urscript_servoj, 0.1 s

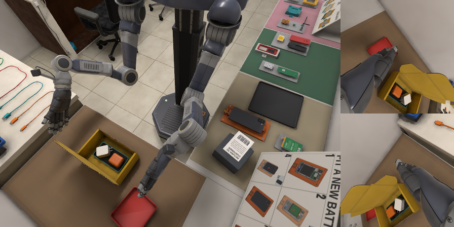R joints -2 43 29 90 21 -90 65, 637 -223 1032, 47 83 -29, 63 -55 -55, 29, tips 59 102 75, 26 140 101, 5 151 105, -17 141 101, -39 120 89. L joints -6 49 20 76 25 -84 64, 674 113 1032, 25 -92 -29, -75 -38 54, 29, tips 55 -104 74, 26 -143 97, 4 -153 102, -18 -145 97, -40 -123 85. Torso joints 560. Base. Camera 745 314 1639, -44 -25 -86, -42 91 -5
servoj([-0.0429, 0.7533, 0.5121, 1.5752, 0.3598, -1.5627, 1.1391]) # right
rq_move(179) # right
set_thumb([0.059, 0.102, 0.075]) # right
set_index([0.026, 0.140, 0.101]) # right
set_middle([0.005, 0.151, 0.105]) # right
set_ring([-0.017, 0.141, 0.101]) # right
set_little([-0.039, 0.120, 0.089]) # right
servoj([-0.0987, 0.8571, 0.3508, 1.3260, 0.4432, -1.4667, 1.1097]) # left
rq_move(177) # left
set_thumb([0.055, -0.104, 0.074]) # left
set_index([0.026, -0.143, 0.097]) # left
set_middle([0.004, -0.153, 0.102]) # left
set_ring([-0.018, -0.145, 0.097]) # left
set_little([-0.040, -0.123, 0.085]) # left
set_torso([0.560])
set_base([0.000, 0.000, 0.0000])

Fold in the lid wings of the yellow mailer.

servoj([-0.0454, 0.7566, 0.5100, 1.5660, 0.3567, -1.5550, 1.1400]) # right
rq_move(180) # right
set_thumb([0.055, 0.104, 0.075]) # right
set_index([0.027, 0.143, 0.097]) # right
set_middle([0.004, 0.153, 0.103]) # right
set_ring([-0.018, 0.145, 0.097]) # right
set_little([-0.040, 0.122, 0.085]) # right
servoj([-0.1022, 0.8623, 0.3487, 1.3157, 0.4399, -1.4588, 1.1118]) # left
rq_move(178) # left
set_thumb([0.056, -0.104, 0.074]) # left
set_little([-0.040, -0.123, 0.084]) # left
set_base([0.000, 0.000, 0.0002])
